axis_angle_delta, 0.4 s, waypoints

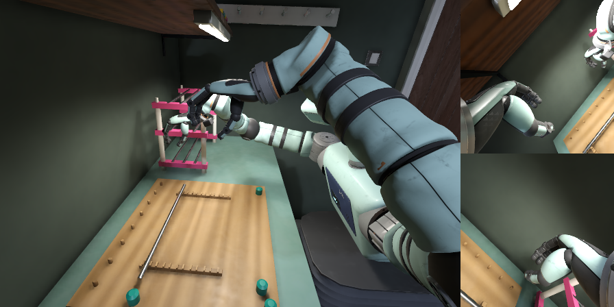R 698 -94 237, 27 -1 -96, 96 -1 27, 21, tips 12 22 105, 18 56 106, 4 56 105. L 541 170 385, 42 -7 -90, -89 16 -43, 40, tips 13 -11 105, 17 -64 105, 4 -65 106. Base. Camera 483 554 512, 4 -90 -42, -100 -6 4

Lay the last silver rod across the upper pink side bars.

right position: -0.8 11.0 -12.2; rotation: 0.04 1.00 0.07 3.2; gripper: 2.2; thumb: 0.0 0.1 0.0; index: 0.0 0.0 0.0; middle: 0.0 0.0 0.0
left position: 0.0 0.0 0.0; gripper: 4.1; thumb: 0.0 0.0 0.0; index: 0.0 -0.1 0.1; middle: 0.0 0.0 0.0
base: 0.0 0.0 0.0
